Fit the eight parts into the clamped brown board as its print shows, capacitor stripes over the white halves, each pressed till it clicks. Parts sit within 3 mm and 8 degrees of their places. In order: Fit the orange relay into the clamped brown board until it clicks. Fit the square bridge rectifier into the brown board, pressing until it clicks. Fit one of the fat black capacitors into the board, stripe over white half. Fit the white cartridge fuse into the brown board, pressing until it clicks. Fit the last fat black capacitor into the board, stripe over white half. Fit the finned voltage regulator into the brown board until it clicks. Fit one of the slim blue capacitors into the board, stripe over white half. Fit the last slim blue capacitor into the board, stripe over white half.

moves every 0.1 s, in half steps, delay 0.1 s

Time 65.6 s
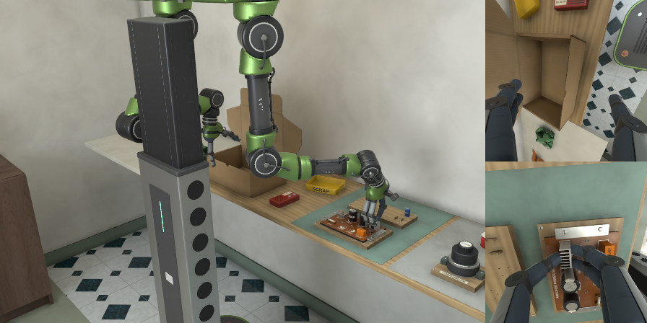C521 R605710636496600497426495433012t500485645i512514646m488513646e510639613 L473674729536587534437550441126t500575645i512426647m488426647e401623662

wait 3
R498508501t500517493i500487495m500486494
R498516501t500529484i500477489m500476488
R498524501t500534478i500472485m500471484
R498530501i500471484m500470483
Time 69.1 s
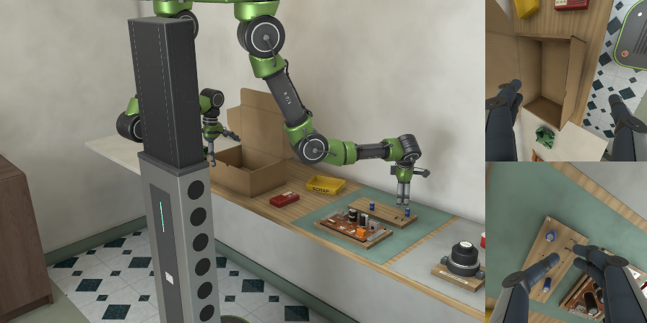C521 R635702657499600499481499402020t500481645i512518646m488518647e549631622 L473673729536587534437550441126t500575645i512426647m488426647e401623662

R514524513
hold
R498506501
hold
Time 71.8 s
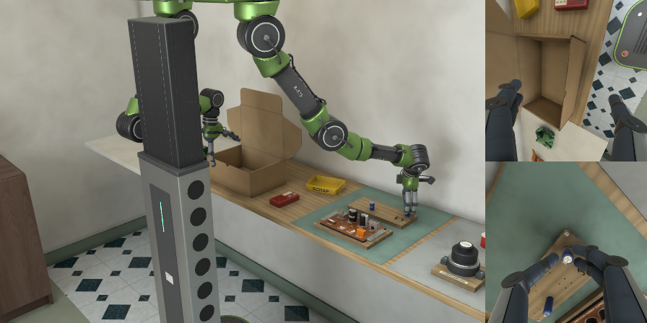C521 R641712661500600500493500400020t500481645i512517646m488518646e562624625 L473674729536587534437550441126t500575645i512426647m488426647e401623662

Rt500505500
Rt500505500i500495500m500495500
Rt500505500i500496500m500495500
Rt500501499i500499499m500499499
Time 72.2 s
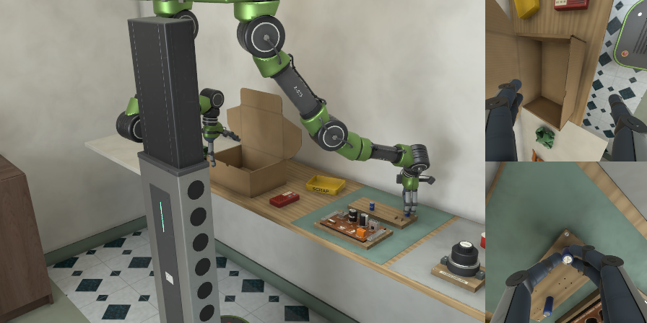C521 R641712661500600500493500400010t500486646i512513647m488513647e562624625 L473674729536587534437550441126t500575645i512426647m488426647e401623662

Rt500505497i500496498m500497498
Rt500508496i500494497m500494497
R498494501500498500500t500509496i500493497
R498476501t500508497m500493497
R495452498500494500500
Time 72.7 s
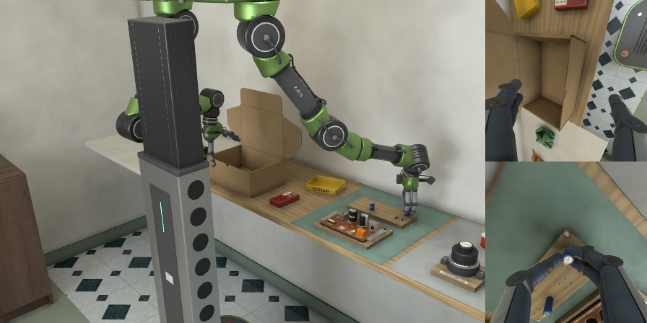C521 R641712661500600500494500400009t500487644i512512646m488513646e562624625 L473674729536587534437550441126t500575645i512426647m488426647e401623662

R482424492500474500500m500493498
R466406484500450500500
R448416475500420500500
R435440467497400499500
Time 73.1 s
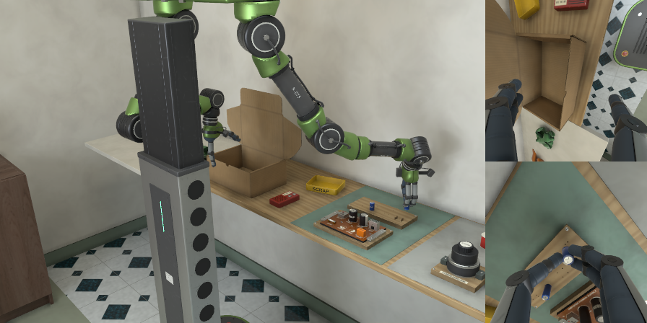C521 R639701660500600500509500400008t500487644i512512646m488513646e557627624 L473674729536587534437550441126t500575645i512426647m488426647e401623662

R428466463497388495500
R426484463497384486500
R424494463494386472500
R423498466494390458500
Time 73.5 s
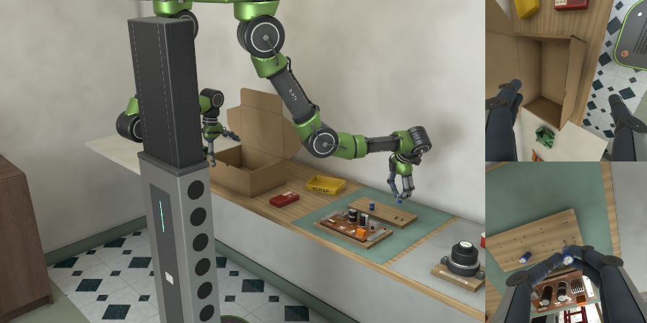C521 R630696655504600500555498416008t500487644i512512646m488513646e553629623 L473674729536587534437550441126t500575645i512426647m488426647e401623662

R423498466491392448500
R422498464487394446500
R422498464483392450500
R422498464477390456500
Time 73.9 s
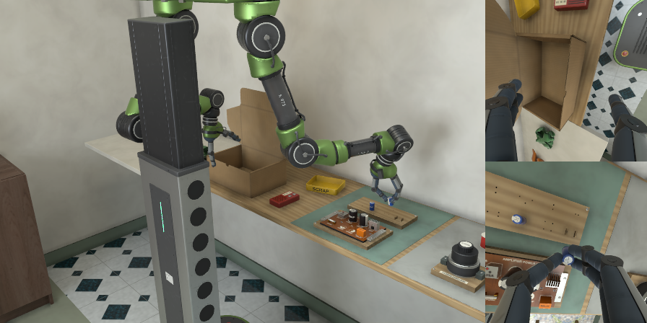C521 R619696650527596504588476459008t500487644i512512646m488513646e536636620 L473674729536587534437550441126t500575645i512426647m488426647e401623662

R424498463471388468500
R423500462467386477500
R425500461462386488500
R426500463460386497500
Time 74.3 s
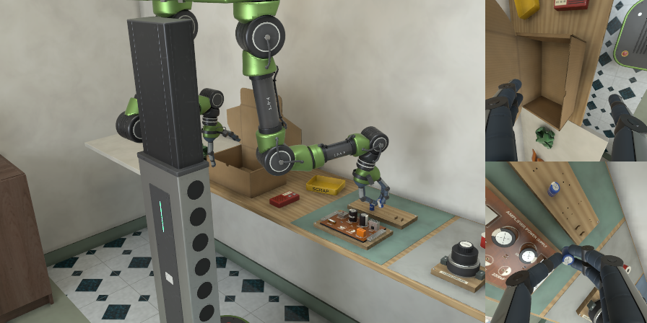C521 R607695644542590514586456525008t500487644i512512646m488513646e515639615 L473674729536587534437550441126t500575645i512426647m488426647e401623662

R428498463458386506500
R429498465458388515500
R432502466458390527500
R435512467457394534500
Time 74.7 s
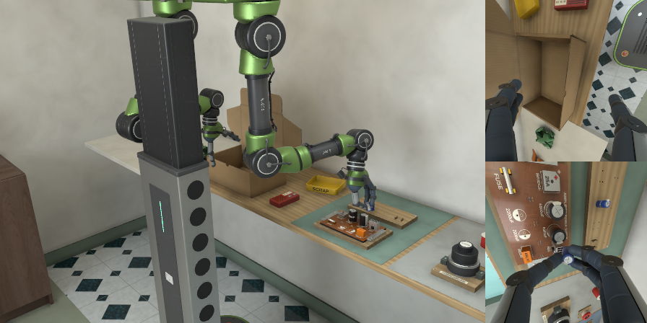C521 R597695639533593517561466572008t500487644i512512646m488513646e509639613 L473673729536587534437550441126t500575645i512426647m488426647e401623662

R444536471460406539500
R456558476466422538500
R471566484477448528500
R482560492486470516500
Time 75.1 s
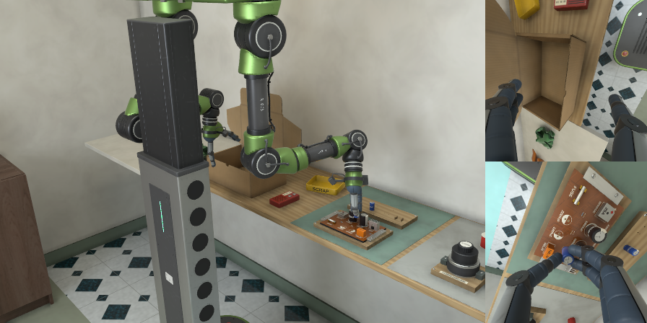C521 R587701634505600506515494599008t500487644i512512646m488513646e509639613 L473674729536587534437550441126t500575645i512426647m488426647e401623662

R491540496
hold
hold
hold
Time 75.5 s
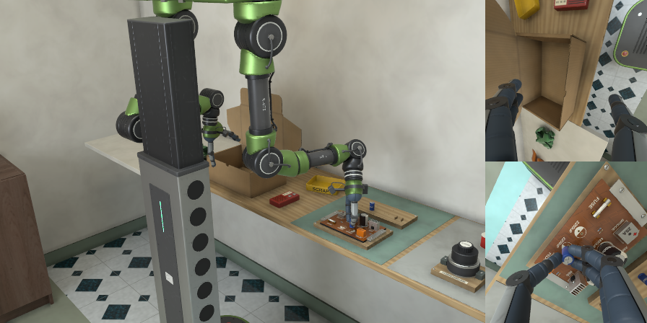C521 R585707634500600502507498600008t500487644i512512646m488513646e510639613 L473674729536587534437550441126t500575645i512426647m488426647e401623662

Rt500506498m500493497
hold
hold
R499502498505504497500
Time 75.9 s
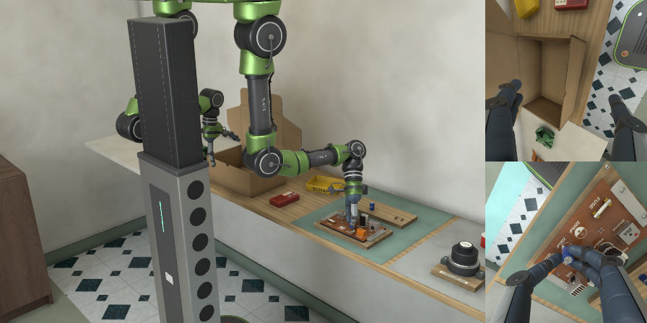C521 R585708634500600502507498600008t500487644i512512646m488512646e510639613 L473674729536587534437550441126t500575645i512426647m488426647e401623662

R499502498510506497500
R497506499510506497500
R497510499
R497512499
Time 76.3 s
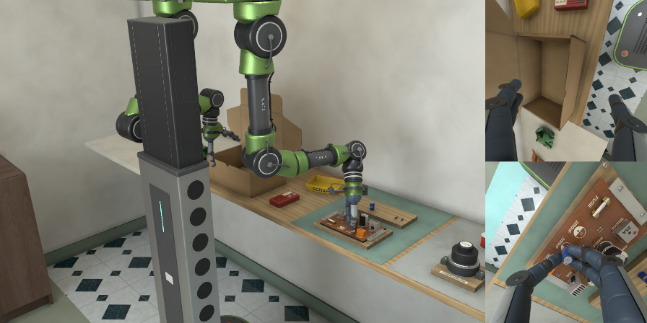C521 R585708634502600506509494599008t500487645i512512646m488512646e509639612 L473674729536587534437550441126t500575645i512426647m488426647e401623662

R499512498
R500510500
R500508500
hold
